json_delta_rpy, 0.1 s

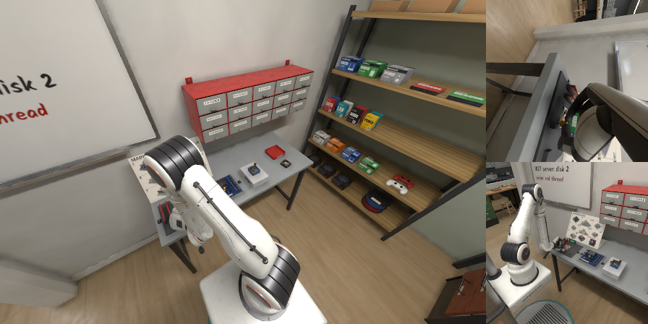R 560 142 34, 67 -38 -63, 49 87 -1, 0, tips 25 51 155, 26 79 157, 9 64 89, -14 60 80, -31 60 72. Base. Camera 11 115 880, 61 -38 -70, -52 -85 0

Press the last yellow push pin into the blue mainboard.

{"arm": {"position": {"x": -0.1, "y": -0.3, "z": -2.1}}}
